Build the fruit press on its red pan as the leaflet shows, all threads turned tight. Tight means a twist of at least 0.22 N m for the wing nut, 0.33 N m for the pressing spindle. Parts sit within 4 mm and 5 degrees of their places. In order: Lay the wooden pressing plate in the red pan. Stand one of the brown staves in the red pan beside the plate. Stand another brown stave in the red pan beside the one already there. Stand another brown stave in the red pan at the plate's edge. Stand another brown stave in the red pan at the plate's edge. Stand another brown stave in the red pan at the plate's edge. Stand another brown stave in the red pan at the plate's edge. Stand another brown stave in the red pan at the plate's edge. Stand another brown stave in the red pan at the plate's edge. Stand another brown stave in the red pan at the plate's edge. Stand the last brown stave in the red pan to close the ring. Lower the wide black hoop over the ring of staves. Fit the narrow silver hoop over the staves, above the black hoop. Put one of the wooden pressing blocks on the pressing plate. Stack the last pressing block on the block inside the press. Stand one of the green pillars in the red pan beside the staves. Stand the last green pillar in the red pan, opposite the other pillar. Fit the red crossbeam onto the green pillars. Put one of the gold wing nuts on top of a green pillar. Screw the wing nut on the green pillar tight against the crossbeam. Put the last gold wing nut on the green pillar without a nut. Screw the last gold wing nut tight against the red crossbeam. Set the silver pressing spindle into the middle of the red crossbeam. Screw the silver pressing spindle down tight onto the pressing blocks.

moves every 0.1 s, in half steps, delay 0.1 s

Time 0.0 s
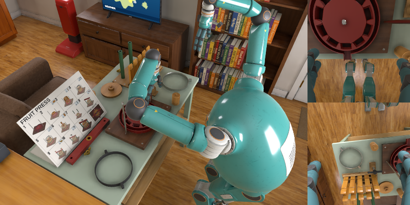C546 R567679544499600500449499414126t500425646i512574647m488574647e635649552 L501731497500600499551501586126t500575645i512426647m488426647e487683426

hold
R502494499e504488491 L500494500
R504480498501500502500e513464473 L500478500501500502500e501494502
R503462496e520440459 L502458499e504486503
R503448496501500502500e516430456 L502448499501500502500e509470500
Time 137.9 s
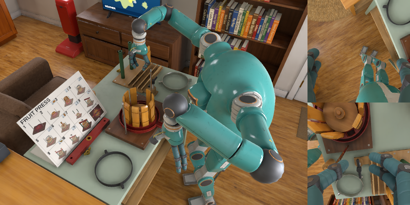C546 R482711530498600496418501558033t500474645i512525647m488525646e520666596 L519689379500600501451500587126t500575645i512426647m488426647e582655346

R475516579499576497500
R485520580500574496500
R496516581500574496500
R503516580499576497500
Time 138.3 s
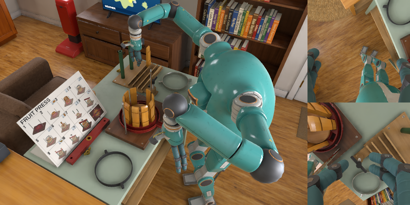C546 R478715545499600497457503590033t500474645i512525647m488525646e529666603 L519689379500600501451500587126t500575645i512426647m488426647e582655346

R510516580502576496500
R516516581502574496500
R518516582502576496500
R517516579500576496500
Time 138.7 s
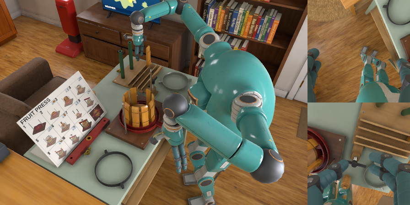C546 R480719565500600497520503598033t500474645i512525647m488525646e541663609 L519689379500600501451500587126t500575645i512426647m488426647e582655346

R517516579500576496500
R519516580502576496500
R519516580502576496500
R517516579503574495500
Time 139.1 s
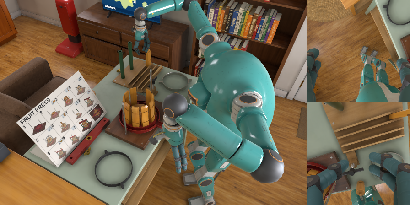C546 R484722583502600497571501571033t500474645i512525647m488525646e552660613 L519689379500600501451500587126t500575645i512426647m488426647e582655346

R516516581503574495500
R516516581502576496500
R519516580504576497500
R517518579504574497500
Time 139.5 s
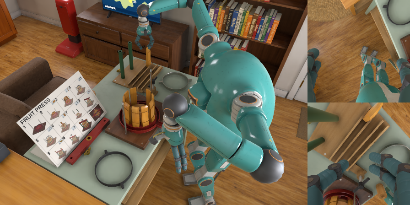C546 R487725599503600497596498528033t500474645i512525647m488525646e559657614 L519689379500600501451500587126t500575645i512426647m488426647e582655346

R518520578502574496500
R515522574502572496500
R512524557504560497500
R508522537504542497500
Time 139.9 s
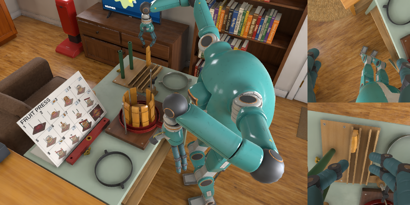C546 R491730616504600496596495472033t500474645i512525647m488525646e563655614 L519689379500600501451500587126t500575645i512426647m488426647e582655346

R505514518503522499500
hold
R500500500500500500500
hold
hold
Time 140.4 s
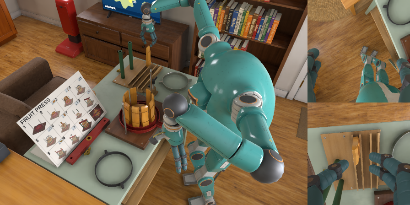C546 R493733621504600497588495453033t500474645i512525647m488525646e562655614 L519689379500600501451500587126t500575645i512426647m488426647e582655346

R496514500500498500500t500504500i500495500m500496500
R493526501500496500500t500505500
R496536503t500505500i500494500m500496500
R498538504t500505500i500494500m500496500
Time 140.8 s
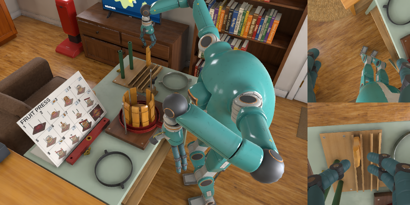C546 R492737621504600497589495455026t500478645i512521647m488522646e561657614 L519689379500600501451500587126t500575645i512426647m488426647e582655346

R499536502t500505500i500494500m500496500
R500530500t500505500i500494500m500496500
R500518500t500505500i500494500m500496500
Rt500505500i500494500m500496500
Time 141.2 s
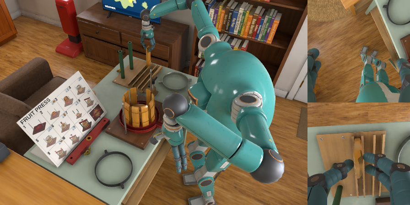C546 R492744622505600497589495455015t500484645i512514647m488517646e559659615 L519689379500600501451500587126t500575645i512426647m488426647e582655346

Rt500505500i500494500m500496500
Rt500499500i500499499m500495500
Rt500499500m500495500
Ri500500499m500495500
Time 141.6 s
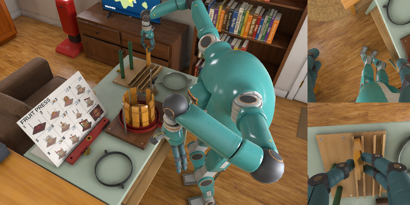C546 R492744622504600497589495455009t500486646i512511647m488513647e559659615 L519689379500600501451500587126t500575645i512426647m488426647e582655346

Rt500508497i500494498m500498498
Rt500519492i500486495m500490495
Rt500527485i500479490m500483491
Rt500527484i500478489m500480490
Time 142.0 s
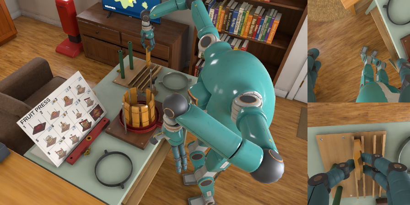C546 R492744622504600497589495455006t500488645i512510646m488511646e559659615 L519689379500600501451500587126t500575645i512426647m488426647e582655346

Rt500526485
R500500500i500477489
hold
R500498500
R500478500
R500456496500498500500
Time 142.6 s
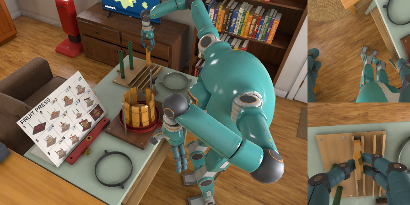C546 R492744622505600497589495455005t500489645i512510646m488511646e559659615 L519689379500600501451500587126t500575645i512426647m488426647e582655346

R493448465500480500500
R484452428500460500500
R476466399499446502500
R471480386499442502500
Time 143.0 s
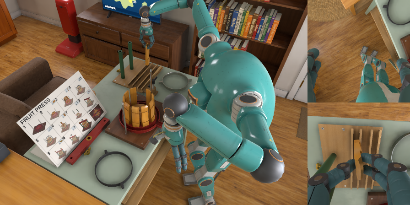C546 R490734614505600498595495469004t500489645i512510646m488511646e560657614 L519689379500600500451500587126t500575645i512426647m488426647e582655346

R471488381500442500500
R472488379500442500500
R475488379499440502500
R478486378499440502500e435528484
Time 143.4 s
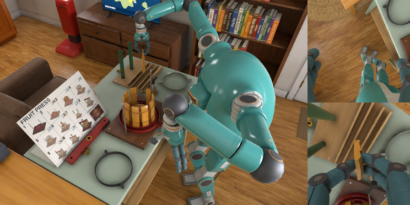C546 R484731588504600500599496513004t500489645i512510646m488511646e551662613 L519689379500600500451500587126t500575645i512426647m488426647e582655346

R486486378500442500500e430522475
R494488375500442500500e428526469
R504488377500442500500e430526466
R512488376500440500500
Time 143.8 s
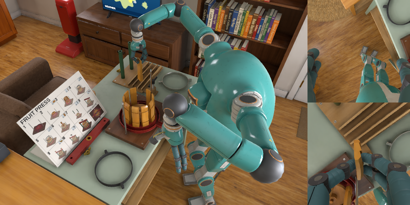C546 R480728561503600502584497555004t500489645i512510646m488511646e537668608 L519689379500600500451500587126t500575645i512426647m488426647e582655346

R514488376501440498500
R514486376500440500500
R515490378501442498500
R515492383501444498500
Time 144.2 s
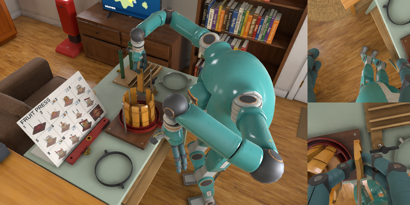C546 R483725534502600504550496586004t500489645i512510646m488511646e519673597 L519689379500600500451500587126t500575645i512426647m488426647e582655346

R511504410499454497500t500525486i500476488m500481491e448510434
R507518445498470499500
R504518478500486500500
R503508495500494500500
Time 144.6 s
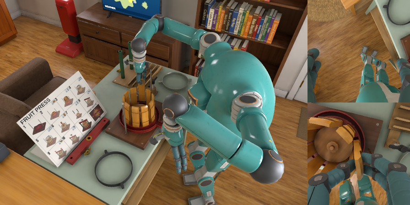C546 R486725514501600505519495598004t500489645i512510646m488511646e508676583 L519689379500600500451500587126t500575645i512426647m488426647e582655346

hold
hold
R497506501502506501500
R495510502506510501500
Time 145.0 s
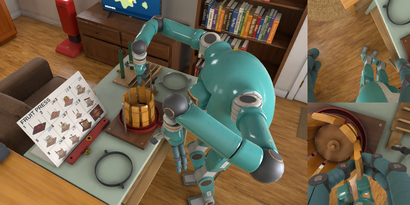C546 R486726513501600505516495599004t500489645i512510646m488511646e507677582 L519689379500600501451500587126t500575645i512426647m488426647e582655346

R496516500
R498520499
R500524500
R500522500
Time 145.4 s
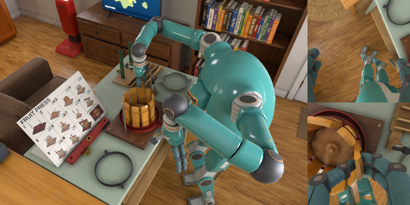C546 R485730513501600508520492598004t500489645i512510646m488511646e506678581 L519689379500600501451500587126t500575645i512426647m488426647e582655346

R500522500
R500522500
R500522500
R500520500
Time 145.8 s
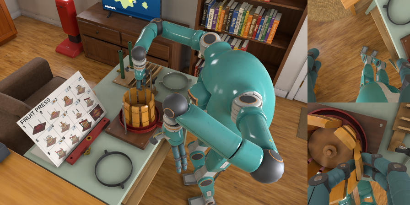C546 R485735513501600508520492598004t500489645i512510646m488511646e506681581 L519689379500600501451500587126t500575645i512426647m488426647e582655346

R500514500
hold
hold
hold
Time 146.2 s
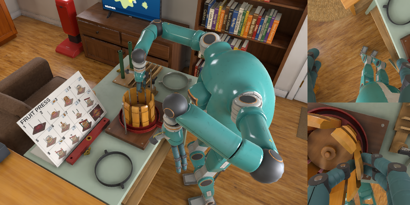C546 R485738513501600508520492598005t500488645i512510646m488511646e506682581 L519689379500600501451500587126t500575645i512426647m488426647e582655346

Rt500513494i500487494m500490496
R500502500t500501500i500499500m500499500
Rt500499500i500501500m500501500
Rt500498500i500503500m500503500
Rt500497500i500503500m500504500
Rt500493500i500508500m500507500
hold
Rm500503500
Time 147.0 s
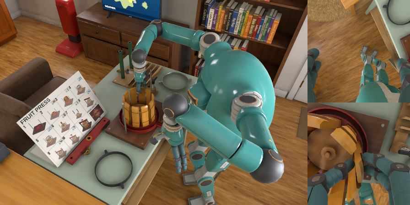C546 R485738513501600508520492598015t500483645i512515647m488516646e506682581 L519689379500600501451500587126t500575645i512426647m488426647e582655346

Rm500501500
hold
hold
hold
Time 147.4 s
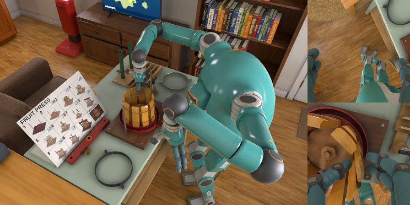C546 R485738513501600508520492598023t500479645i512520647m488519646e506682581 L519689379500600501451500587126t500575645i512426647m488426647e582655346

hold
R500478500t500496500i500503500m500504500 L487504522500488500500t500497500i500503500m500503500
R498454499500504500500t500495500i500504500m500505500 L474514549501474498500t500488500i500512500m500512500
R488442497499516502500i500504500 L459532574501464498500t500488500i500512500m500512500
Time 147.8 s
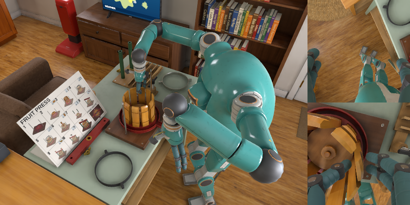C546 R485737513501600508520492598025t500478645i512521647m488520646e506681581 L518690380500600501448500586126t500574646i512427647m488427647e580655346

R478440491497530501500 L451550587501456498500t500490500i500511500m500511500
R465436485497548501500 L447560594501450498500t500493500i500511500m500511500
R455436478497564501500e485464466 L446562592501450498500t500494500i500511500m500511500e411512537
R450436475498572499500e487448463 L446562592501450498500t500495500i500511500m500511500
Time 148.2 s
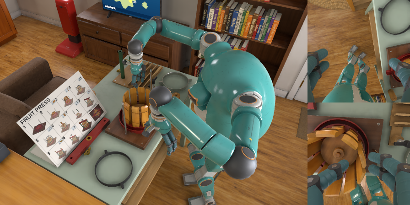C546 R481723511502600506542494591032t500474645i512524647m488524646e505675578 L508699398502600501424501565101t500560646i512442647m488442647e562657351

R447436476498572499500e490448462 L447562594501450498500t500494500i500511500m500511500
R449436477498572499500e489456459 L449564595501450498500t500493500i500511500m500511500
R452440479498568499500e493452459 L448560593501450498500t500492500i500511500m500511500
R460450481500556500500e497458465 L448560593501448498500t500491500i500512500m500512500
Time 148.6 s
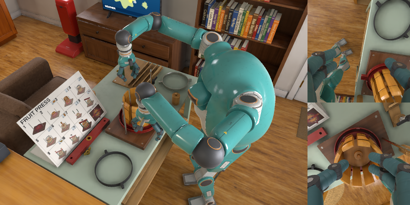C546 R469709506505600503583494556033t500474645i512525647m488524646e502665569 L497713419503600501406503533080t500553646i512456647m488456647e543661362

R471460486500542500500 L448560593498450499500t500491500i500512500m500512500
R485484495500522500500 L451564592498450499500t500491500i500512500m500512500
L452562585500452500500t500491500i500506500m500506500
R500500500 L463556566501462498500t500489499i500506499m500506499
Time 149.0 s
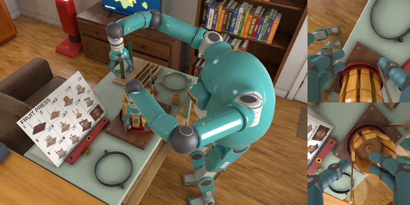C546 R463701503506600501596494527033t500474645i512525647m488524646e501659563 L487725436505600501400505500059t500544646i512468647m488468647e526667379

L477546542501472498500t500488500
R501500498500500500500 L489526519500484500500t500498499
Lt500490497i500510498m500510498
R500500500 Lt500497499i500500501m500500501
